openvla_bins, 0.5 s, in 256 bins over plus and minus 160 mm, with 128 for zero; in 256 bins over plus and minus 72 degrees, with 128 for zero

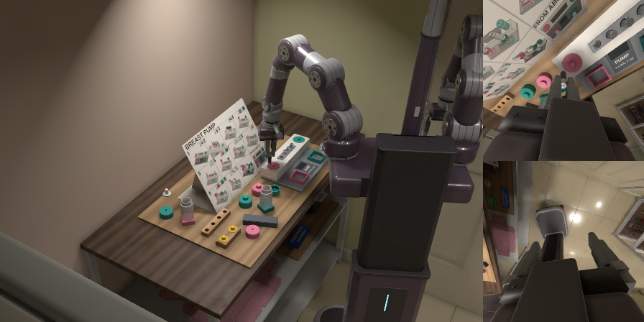R 733 -98 2042, 0 81 58, 100 5 -7, 94. L 114 -34 2196, -1 82 57, 99 -6 10, 13. Base. Camera 2250, 0 -81 -58

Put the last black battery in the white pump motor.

128 128 128 128 128 128 255 167 101 179 128 135 133 24 128 128 128
